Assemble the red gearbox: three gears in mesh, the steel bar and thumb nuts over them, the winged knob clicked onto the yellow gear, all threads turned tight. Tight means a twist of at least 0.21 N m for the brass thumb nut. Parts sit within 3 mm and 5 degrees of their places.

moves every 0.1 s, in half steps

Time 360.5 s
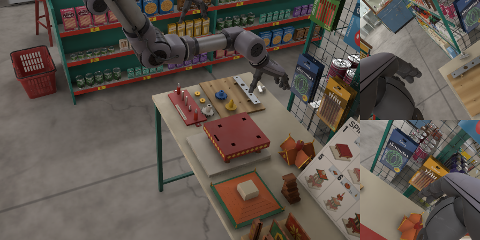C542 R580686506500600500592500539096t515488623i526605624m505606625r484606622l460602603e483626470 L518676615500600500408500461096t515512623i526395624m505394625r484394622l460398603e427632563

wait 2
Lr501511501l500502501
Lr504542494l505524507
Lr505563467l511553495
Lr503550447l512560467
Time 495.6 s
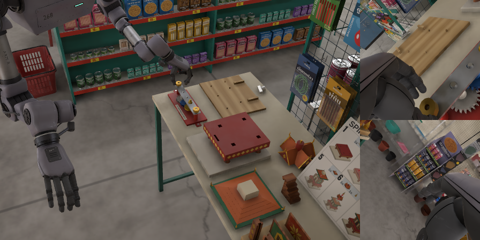C542 R426696397495594467561477425096t515488623i526605624m505606625r484606622l460602603e367693485 L506745593500600500401499489037t517483625i523430625m505431625r489460566l473462559e423671643

L445500512t495491499
L452502473t499497500
L491502450t501500500
L512500435t502501500
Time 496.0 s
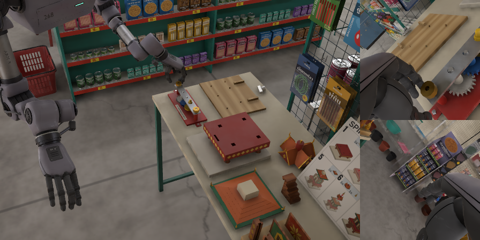C542 R426697398495594467561477425096t515488623i526605624m505606625r484606622l460602603e367693485 L499744592500600500401500489034t513475624i523423626m505430625r489460566l473462559e415672640

L504500432i499509499
L524502464
L554502505i500501500m500507498
L544498535i500499500m500503499
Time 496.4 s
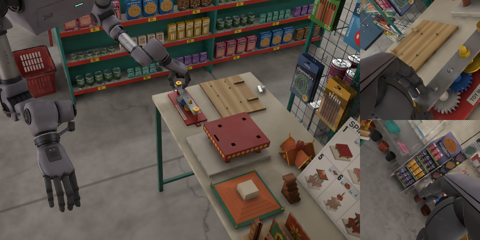C542 R426696396495594467561477425096t515488623i526605624m505606625r484606622l460602603e367693485 L505745584500600500401500490030t515476624i522432625m505430625r489460566l473462559e418679633

L509498544m500501500
L489502547
L493502555t494498500
L475500544t493494499m500499500
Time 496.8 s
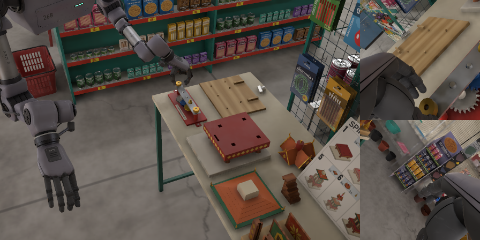C542 R426696396495594467561477425096t515488623i526605624m505606625r484606622l460602603e367693485 L505745593500600500401499489037t517483625i523430625m505431625r489460566l473462559e423671643

L445498514t495491499
L454502475t499497500
L493502450t501500500
L512500433
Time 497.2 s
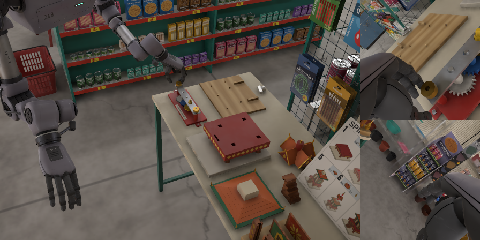C542 R426697398495594467561477425096t515488623i526605624m505606625r484606622l460602603e367693485 L499745592500600500401500489033t513475624i523424626m505430625r489460566l473462559e415673640

L504500430t502501500i499508499
L524502466i500505499
L555502507i500501500m500507499
L546498535i500499500m500503500
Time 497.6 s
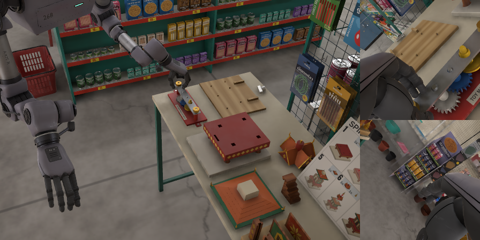C542 R426696396495594467561477425096t515488623i526605624m505606625r484606622l460602603e367693485 L505745584500600500401500490030t515476624i522432625m505430625r489460566l473462559e418679633

L507498544m500501500
L487502547
L494502557t493498500m500499500
L475500544t492495499
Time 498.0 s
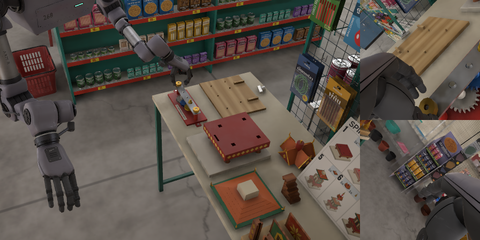C542 R426696396495594467561477425096t515488623i526605624m505606625r484606622l460602603e367693485 L505745593500600500401499489037t517482625i523430625m505431625r489460566l473462559e423671643

L447498513t495492499
L454502473t500498499
L491504450t502500500
L510500433
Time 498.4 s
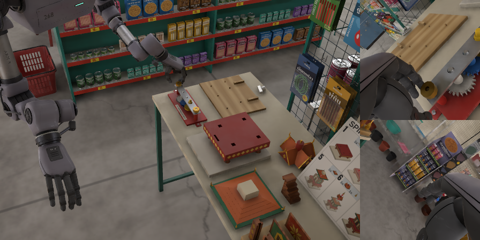C542 R426697398495594467561477425096t515488623i526605624m505606625r484606622l460602603e367693485 L499745592500600500401500489034t514475624i523423626m505430625r489460566l473462559e415673639

L502500432i499508499
L526502466i499506499m500504499
L557502506i500501500m500507498
L546498535m500503499
